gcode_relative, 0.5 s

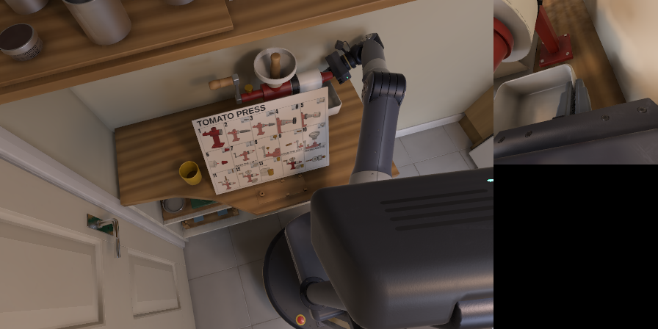R 647 -104 67, -2 86 -52, 100 3 0, 4. Base. Camera -21 281 974, 41 -4 -91, -25 -97 -7

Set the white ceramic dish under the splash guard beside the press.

G91 G1 X4.9 Y2.3 Z-1.2 A0.6 B0.2 C-0.7 S0.4
